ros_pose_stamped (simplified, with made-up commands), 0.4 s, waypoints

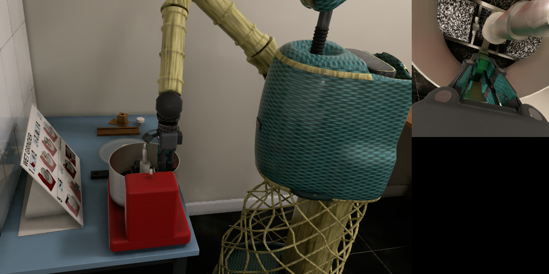R 528 84 165, 1 0 -100, 13 -99 0, 18. Base. Camera 563 1140 861, -14 -87 -47, -99 10 9
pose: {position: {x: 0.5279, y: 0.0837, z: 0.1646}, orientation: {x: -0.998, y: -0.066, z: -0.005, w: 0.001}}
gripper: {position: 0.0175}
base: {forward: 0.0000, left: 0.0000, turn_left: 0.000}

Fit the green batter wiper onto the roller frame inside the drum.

pose: {position: {x: 0.5278, y: 0.0837, z: 0.1641}, orientation: {x: -0.998, y: -0.066, z: -0.003, w: 0.001}}
gripper: {position: 0.0337}
base: {forward: 0.0000, left: 0.0000, turn_left: -0.001}
